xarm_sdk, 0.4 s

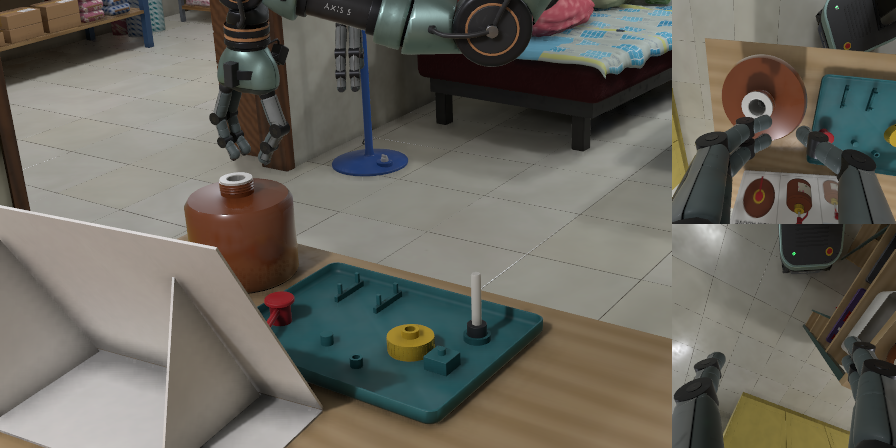R 487 -204 199, 0 0 -100, 0 100 0, 126, tips 0 -75 146, 12 74 147, -12 74 147. L 575 208 201, 8 -6 -100, -89 45 -10, 26, tips 0 22 145, 12 -21 147, -12 -21 147. Base. Camera 238 1530 645, 16 -91 -38, -99 -14 -7
right.set_servo_cartesian([487.3, -204.1, 199.2, 179.9, -0.2, 180.0])
right.set_gripper_position(850)
right.move_thumb(0.0, -74.9, 145.6)
right.move_index(11.5, 73.6, 146.7)
right.move_middle(-11.5, 73.6, 146.7)
left.set_servo_cartesian([575.4, 207.7, 200.8, -174.5, -1.1, -117.2])
left.set_gripper_position(175)
left.move_thumb(0.0, 21.9, 145.2)
left.move_index(11.5, -21.1, 146.8)
left.move_middle(-11.5, -21.2, 146.6)
base.move(0.0, 0.0, 0.0)

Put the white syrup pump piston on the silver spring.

right.set_servo_cartesian([486.7, -202.9, 199.8, 180.0, -0.1, 180.0])
left.set_servo_cartesian([494.1, 265.4, 187.9, -172.3, -2.3, -114.0])
left.set_gripper_position(173)
left.move_thumb(0.0, 21.7, 145.8)
left.move_index(11.5, -21.2, 146.8)
